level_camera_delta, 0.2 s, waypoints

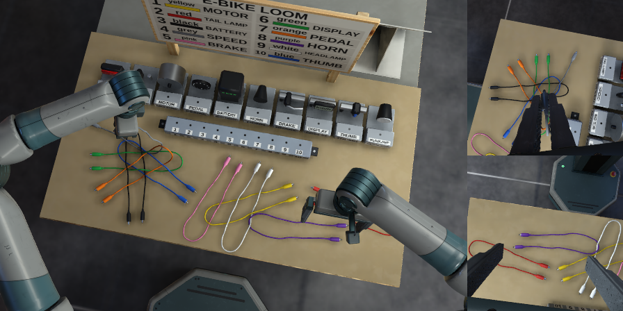R 236 1195 97, -3 98 -18, -98 0 19, 128. L -311 1174 342, -32 95 -4, -16 -1 99, 12. Base. Camera 2308, -1 98 22, 100 1 0

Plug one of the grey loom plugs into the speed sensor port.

R499500500 L520420480504477479489 B500501500
